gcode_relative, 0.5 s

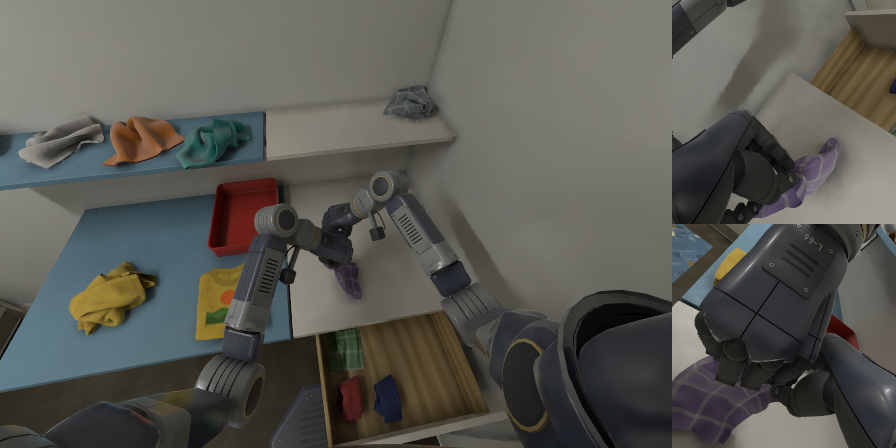R 511 -90 919, 4 -1 -100, 19 98 0, 0, tips 19 44 124, 20 58 124, 8 52 126, -13 50 121, -27 52 109. L 436 -79 919, 16 -8 -98, 23 97 -4, 0, tips 13 -33 124, 17 -47 124, 4 -46 126, -12 -47 122, -27 -49 109. Base. Head -10 52. Camera 113 -18 1519, 60 -10 -79, -17 -98 0

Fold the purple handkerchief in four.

T1 G91 G1 X-18.2 Y-16.5 Z28.2 A0.1 B-0.7 C5.0 S0.0
T2 G91 G1 X-19.1 Y-22.5 Z27.7 A2.4 B-0.8 C2.9 S0.0
